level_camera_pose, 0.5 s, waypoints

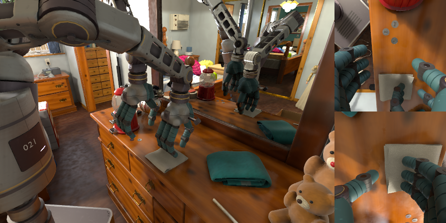R 40 520 724, -5 100 -4, -76 -6 -65, 56, tips 0 -44 232, 37 41 235, 0 40 234, -37 40 235. L -143 448 796, -4 100 4, 75 0 66, 109, tips 0 70 232, 37 -67 234, 0 -68 235, -37 -67 235. Camera 562, 0 42 91, 100 1 0
R510630431495600496424494435056t500500500i500500500m500500500r500500500 L464612449496600504575500566109t500500500i500500500m500500500r500500500

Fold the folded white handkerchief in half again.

R514629434496600496424494435056m500501501 L464612449496600504575500566110
